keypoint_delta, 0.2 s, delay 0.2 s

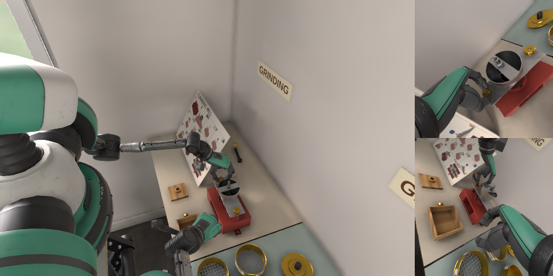R -19 767 427, 10 98 15, 50 -18 85, 35, tips 15 22 124, 23 72 125, 7 72 125, -10 41 66, -21 39 60. L 43 779 681, 0 100 1, -100 0 -9, 21, tips 22 -32 122, 23 -65 124, 8 -71 125, -10 -42 58, -22 -40 53. Base. Camera 906, -1 64 77, 100 2 0

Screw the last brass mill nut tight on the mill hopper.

R500500501498501496502500503t500499500i500501500m500501500r500500500l500500500 L500503502486499499511499501t493509502i501495501m498501500r500502506l500501504 B500500500
